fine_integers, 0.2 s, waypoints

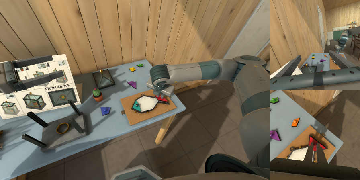R 518 -274 50, 27 -29 -92, -73 -68 0, 14. L 587 215 312, 46 -88 -14, -89 -46 -1, 128. Camera 131 -18 599, 64 -16 -75, -24 -97 0
51837,-27353,5000,26827,-11738,5499,1437,58744,21460,31197,16726,-10301,14680,12800

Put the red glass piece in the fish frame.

51867,-27448,4612,26825,-11737,5505,0,58749,21448,31196,16724,-10306,14687,12800
